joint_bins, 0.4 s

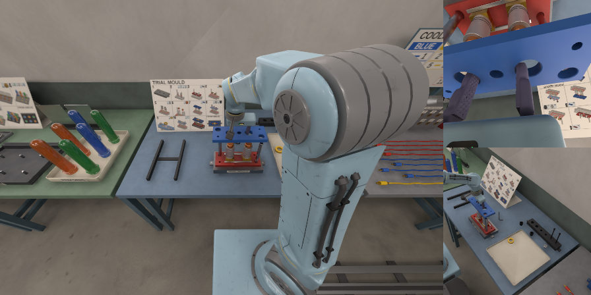R joints -44 12 -29 108 -12 62 -4, 480 138 217, 14 0 -99, -1 100 0, 53. Torso joints 430. Base. Head 0 47. Camera 20 184 617, 68 0 -73, 0 -100 0

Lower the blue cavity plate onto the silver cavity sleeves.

130 127 127 132 129 124 127 155 128 128 128 128 128 128
